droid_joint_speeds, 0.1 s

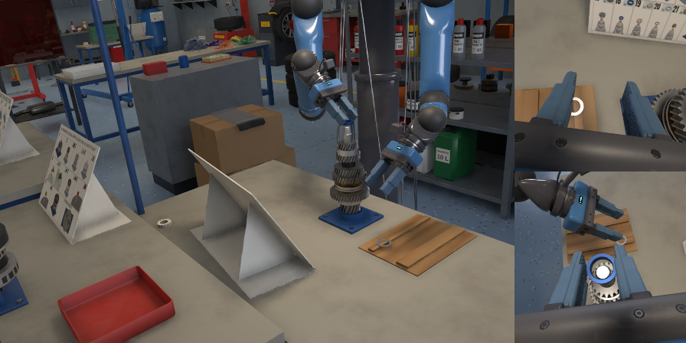R joints -11 10 127 32 -95 152, 516 -10 321, 44 63 -64, 82 -58 0, 34. L joints 0 13 92 37 -70 131, 628 86 169, 52 -56 -64, -74 -67 0, 55. Torso joints 707. Base. Camera 1784 224 695, -86 -35 -37, -34 93 -11

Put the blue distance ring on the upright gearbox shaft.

[0.01, -0.07, -0.08, 0.00, 0.12, -0.08, 0.76, 0.00, 0.00, -0.01, 0.00, 0.00, 0.00, 0.41, 0.000, 0.000, 0.000, 0.00]
